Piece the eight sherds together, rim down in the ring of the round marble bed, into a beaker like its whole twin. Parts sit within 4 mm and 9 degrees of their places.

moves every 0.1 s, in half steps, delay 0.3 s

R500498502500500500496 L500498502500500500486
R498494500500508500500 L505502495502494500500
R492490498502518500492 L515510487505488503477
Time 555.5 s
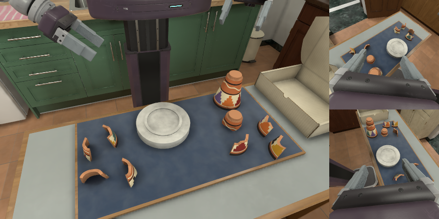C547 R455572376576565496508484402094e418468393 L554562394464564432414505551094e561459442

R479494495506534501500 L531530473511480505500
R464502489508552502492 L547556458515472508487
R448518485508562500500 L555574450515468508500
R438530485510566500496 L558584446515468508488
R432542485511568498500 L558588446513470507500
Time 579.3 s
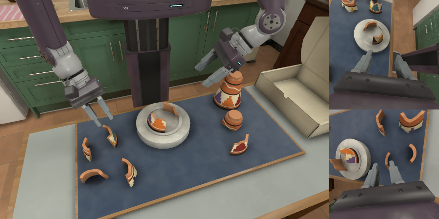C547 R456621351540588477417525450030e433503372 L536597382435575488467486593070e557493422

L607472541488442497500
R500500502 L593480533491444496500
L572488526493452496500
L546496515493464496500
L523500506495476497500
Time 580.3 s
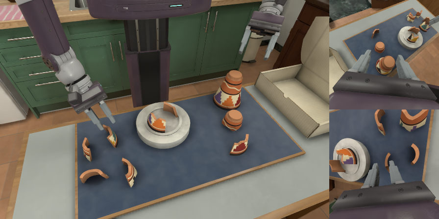C547 R456623351540589477417525450030e433504372 L574588396468569436410500544070e562487445

hold
L498498501
hold
L498500501
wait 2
R500512500498506500500
R501528496498510500500
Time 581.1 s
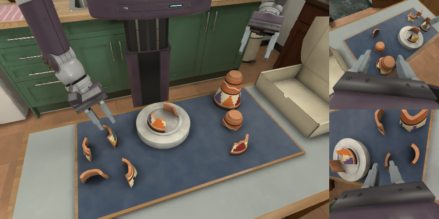C547 R456623351540589477417525450030e433504372 L574588395468570436410500544070e562487445

R505536495
R507538496500502500500 L500498502
R507536496
R507528496
R505514497
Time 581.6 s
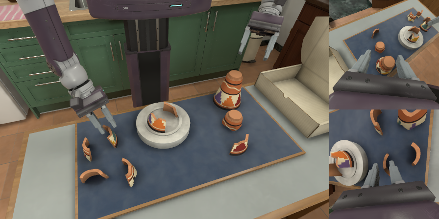C547 R457629350539588475415525454030e435511371 L574588396468570436410500544070e562487445

R502504500500500500470
R500498502
hold
hold
R500496502
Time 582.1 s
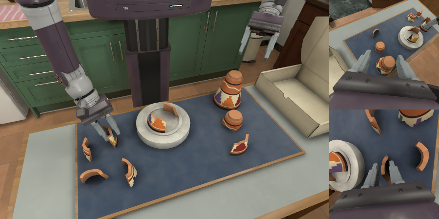C547 R459635349539589475415525454013e436515370 L574588395468570436410500544070e562487445

R500482502
R501464502498498500500
R508450510500482500500
R516442518500464500500 L499498504
R527450525500446500500
R534462531500436498500
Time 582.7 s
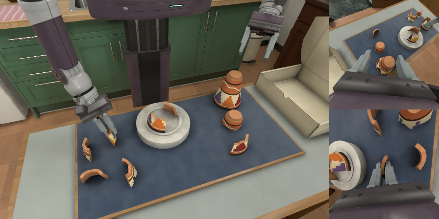C547 R459630349540588475416525452013e436509371 L574588395468570436410500545070e562487445

R537472536502432499500
R538478538502430500500
R540482540500430500500
R539486542500430498500
R540488540500430498500
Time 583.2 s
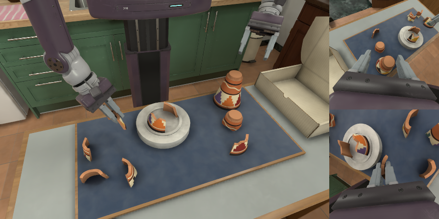C547 R466619356546589496446524419013e439500369 L574588396468570436410500544070e562487445

R540490539502432500500
R540494539502432500500
R539496536500432500500
R537500534500430500500
R536504531500432500500
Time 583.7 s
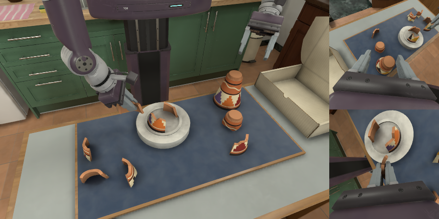C547 R477616366539589525506524403012e451498367 L574588396468570436410500544070e562487445

R531508524500440500500
R527512515500450498500
R523516508500468498500
R516516502498486500500
R508510500498496500500
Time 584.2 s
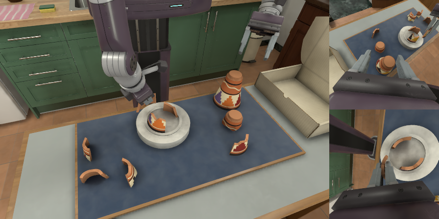C547 R487617374514589544565525429012e471502369 L574588396468570436410500544070e562487445

R502502500
hold
hold
hold
hold
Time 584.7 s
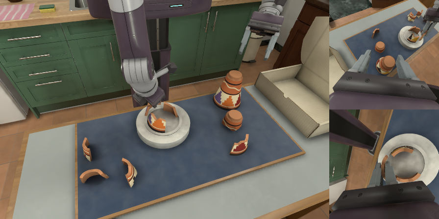C547 R491620374510589545573524436012e474505370 L574588396468570436410500544070e562487445

hold
R496498501500498500500
hold
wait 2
R504512501501504502500
R511524498501506504500
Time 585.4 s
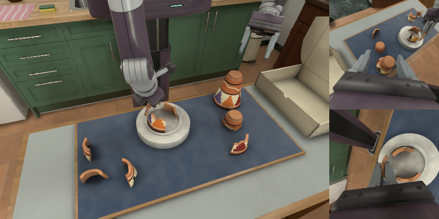C547 R490620374509589545573524436012e474505370 L574588396468570436410500544070e562487445

R511524497
R508518494
R503516497
R500512500
R498506501
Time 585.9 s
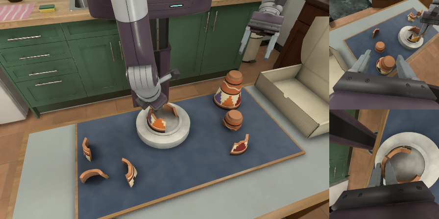C547 R493625373509589545571527435012e476510369 L574588396468570436410500544070e562487445

hold
R495502503
hold
hold
R497500503500500502513
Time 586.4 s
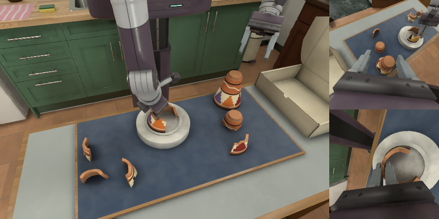C547 R493627373509589545571526435012e476512369 L574588396468570436410500544070e562487445

hold
hold
hold
hold
hold
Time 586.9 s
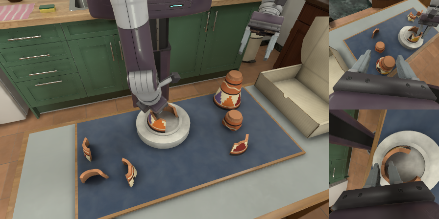C547 R493627373509589545571526435025e476512369 L574588396468570436410500544070e562487445

R496482493
R495464486
R494448482
R499440479
R525440475495506495500
R557450471489512487503
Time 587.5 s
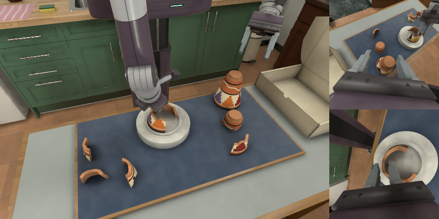C547 R492620370509589545571526435025e474506369 L574588396468570436410500545070e562487445

R587472464483516484500
R607494456481518483500
R617506452481518483500
R616512454483518484500
R616514454481518483500
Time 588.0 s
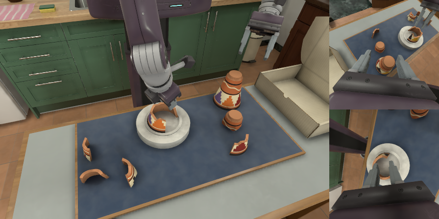C547 R510611361522592533565511425028e478500373 L574588396468570436410500544070e562487445

R614518454479518485500
R612520453479518485500
R610524455479518485500
R598528460481518487500
R580528466482516489500
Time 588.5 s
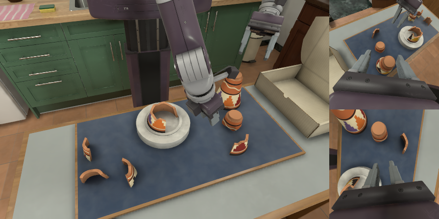C547 R538615349536592515554493416028e487508375 L574588396468570436410500544070e562487445

R555526476486510490500
R532522487489506493500
R514512495
hold
R498500501
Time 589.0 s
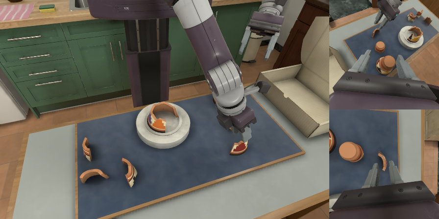C547 R560622340545589497542476413028e496527380 L574588396468570436410500544070e562487445

hold
hold
hold
R500514502499500498500
R501528502
R503538503
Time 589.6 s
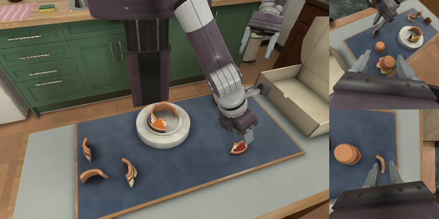C547 R561623339546589496541475412028e497528380 L574588396468570436410500544070e562487445

R506538501
R508534500
R508528500
R504516501
R500504502500500498471
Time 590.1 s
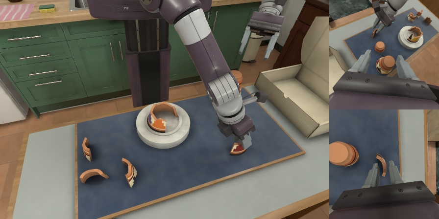C547 R562632339546589495541474413028e496540381 L574588396468570436410500544070e562487445

hold
hold
R498498501
R498496501
R498482501
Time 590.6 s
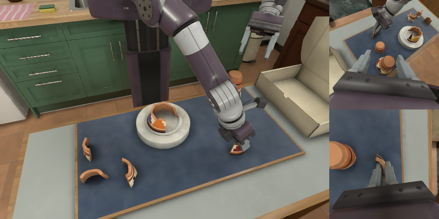C547 R564635339547588496541474413012e496545382 L574588396468570436410500544070e562487445

R496464501
R480442507500494500500
R457428514500486500500
R426434525500478500500
R401450534501472502500
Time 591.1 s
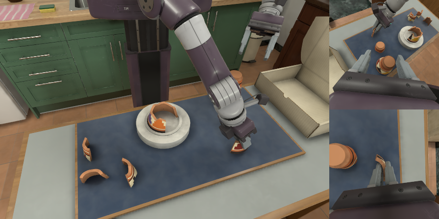C547 R563630339547588496541474413012e496540381 L574588396468570436410500545070e562487445

R388466537501472502500
R384478538502472500500
R383490540502472500500
R387500540501472502500e449468481 Le498500500
R400508539501476502500
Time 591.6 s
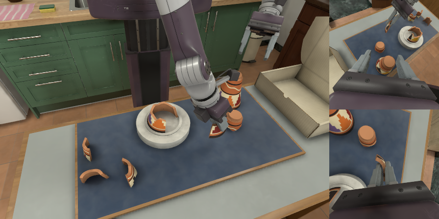C547 R537616347547588506560473425012e485510377 L574588396468570436410500545070e562487445

R416516533501480502500
R440520525502486500500
R463520518
R481512510
hold
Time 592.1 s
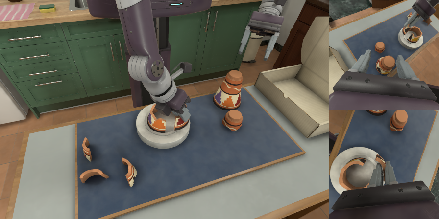C547 R514619356545588516574473438012e474506373 L574588396468570436410500545070e562487445

hold
hold
R492508508500500502500
R485516513499498504500
R483520512
R486518509500500502500
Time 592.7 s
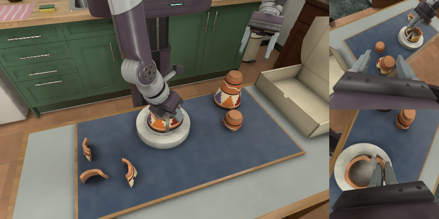C547 R512621357544588516574474438012e473507373 L574588396468570436410500544070e562487445

R490514506
R495510503
R500506502
R502502500
hold
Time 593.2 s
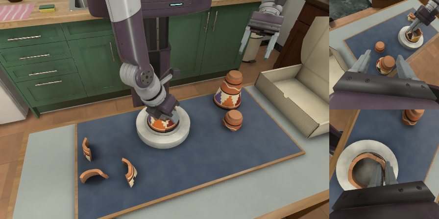C547 R509626359542589516575476439012e472511373 L574588396468570436410500544070e562487445

R498500501
R498500501
R498498501500500500513
hold
hold
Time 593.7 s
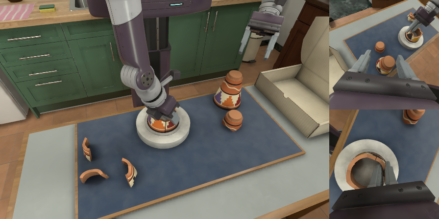C547 R509627359542589516575475439012e472512372 L574588396468570436410500544070e562487445

hold
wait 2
R492482498
R484464496
R481446493
R479438493502502500503
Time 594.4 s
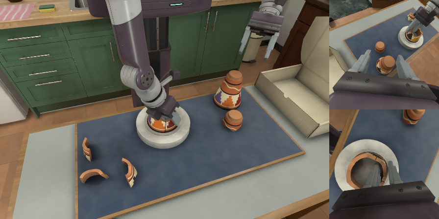C547 R509627359542589516575476439025e472510372 L574588396468570436410500544070e562487445

R480440491506516499500
R479452485512532501500
R475472475518548500500
R468490470521558497503
R463500464522562493500
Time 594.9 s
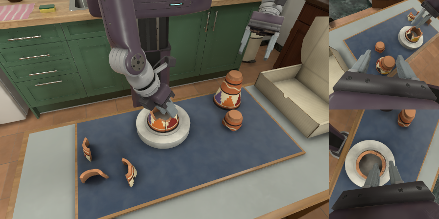C547 R504614357543589515572476435028e468499373 L574588396468570436410500545070e562487445

R460504461521564491500
R459508457519564490500
R457510457517562488503
R458512455516564485500
R456514452514564483500
